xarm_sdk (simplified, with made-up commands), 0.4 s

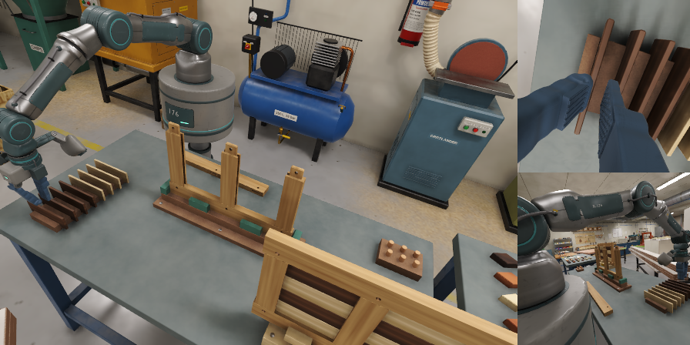R 763 -69 854, -1 -5 -100, -100 2 1, 13. Base. Camera 1137 716 1535, -74 -24 -63, -39 92 10
arm.set_servo_cartesian([763.3, -69.2, 854.0, 179.3, -2.7, -91.4])
arm.set_gripper_position(125)
base.move(0.0, 0.0, 0.0)

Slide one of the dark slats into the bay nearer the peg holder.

arm.set_servo_cartesian([771.7, -70.1, 848.2, 180.0, 0.2, -92.4])
base.move(0.2, -0.3, 0.0)
